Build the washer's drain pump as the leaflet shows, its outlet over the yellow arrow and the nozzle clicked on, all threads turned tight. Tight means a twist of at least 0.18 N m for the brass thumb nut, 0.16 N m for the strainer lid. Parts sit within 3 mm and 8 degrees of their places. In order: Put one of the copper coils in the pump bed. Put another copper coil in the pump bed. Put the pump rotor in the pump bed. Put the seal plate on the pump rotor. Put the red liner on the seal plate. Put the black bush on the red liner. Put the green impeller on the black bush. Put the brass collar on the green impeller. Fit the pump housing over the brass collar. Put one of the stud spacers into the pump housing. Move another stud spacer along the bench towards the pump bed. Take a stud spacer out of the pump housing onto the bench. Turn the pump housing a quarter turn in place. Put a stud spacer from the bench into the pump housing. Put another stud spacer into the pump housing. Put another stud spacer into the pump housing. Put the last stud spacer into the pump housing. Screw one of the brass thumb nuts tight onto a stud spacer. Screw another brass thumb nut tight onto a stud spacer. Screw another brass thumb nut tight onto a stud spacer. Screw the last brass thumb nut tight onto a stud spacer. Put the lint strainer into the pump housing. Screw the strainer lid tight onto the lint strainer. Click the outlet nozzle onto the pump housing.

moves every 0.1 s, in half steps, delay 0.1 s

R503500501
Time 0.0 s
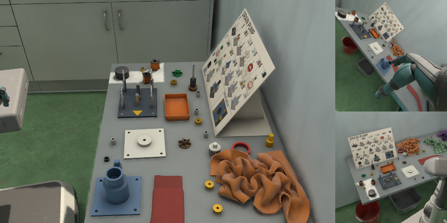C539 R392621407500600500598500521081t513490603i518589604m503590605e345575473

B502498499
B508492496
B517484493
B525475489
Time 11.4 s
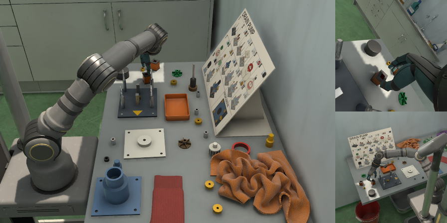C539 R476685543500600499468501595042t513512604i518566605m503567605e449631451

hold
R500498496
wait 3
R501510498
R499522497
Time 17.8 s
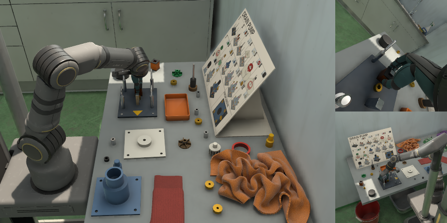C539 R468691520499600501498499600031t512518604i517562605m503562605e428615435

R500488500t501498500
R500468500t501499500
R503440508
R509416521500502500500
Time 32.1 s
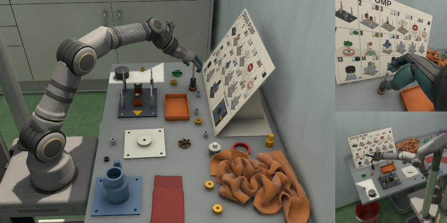C539 R520676529531587539579500439036t512515604i518564605m503564605e433626465

R501566498
R501554498t500503500i500498500m500497500
R499542497t500509500i500492500m500492500
R499532497t500510500i500489500m500489500
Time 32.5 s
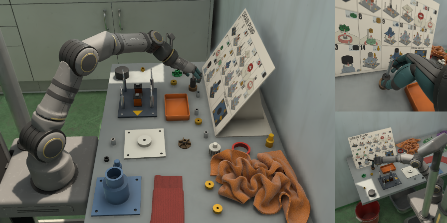C539 R520687529531587539579500438034t512517604i518563605m503562605e434627467

R499520497t500503500i500499500m500499500
R501508498t501507498i500497499m500498499
Rt501511497i500494498m500497498
Rm500496499
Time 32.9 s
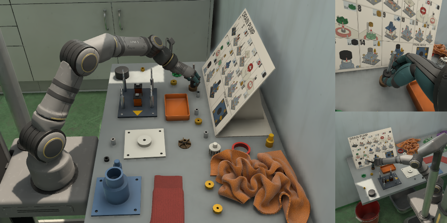C539 R520690529531587539579500439019t513525604i518557605m503556605e434628467

Rt501508498
hold
Ri499493499
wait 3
R501484498
R501468498
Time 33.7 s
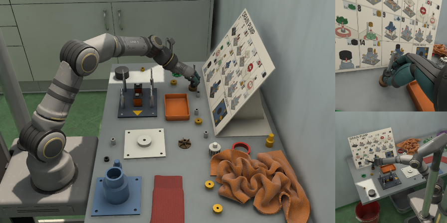C539 R520690529531587539579500438017t513526604i518556605m503554604e434628467

R499450497
R493442495500498500500
R476440490500492500500
R457442483500484500500
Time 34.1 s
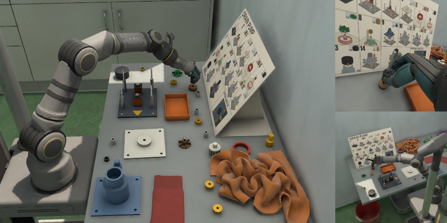C539 R519684529531587539579500439017t513526604i517557605m503554604e433627466

R433456473500474500500
R415474466500464500500
R400490460500458500500
R392502457500456500500
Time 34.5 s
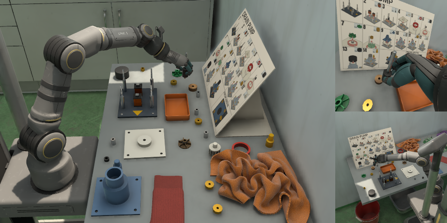C539 R510676525525587543586500449017t513526604i517557605m503554604e426619457

R390508458500456500500
R390510458499456502500
R390510458499458502500
R390512456499462502500t501508498i500492498m500498500
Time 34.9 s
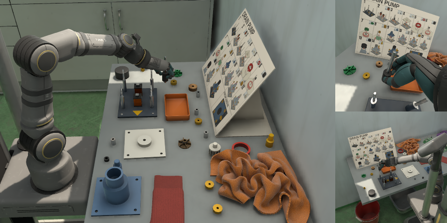C539 R491677519514586548596499473017t513526604i517557605m503554604e412612443

R401516461499464502500
R416518467501468503500
R442520479501474503500
R467520487500482500500
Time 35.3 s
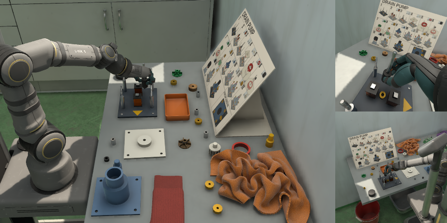C539 R473679512503587550600500495016t513526604i518556605m503553605e401612430

R485518494500488500500
R494514498
R499510497499498502500
R501508498
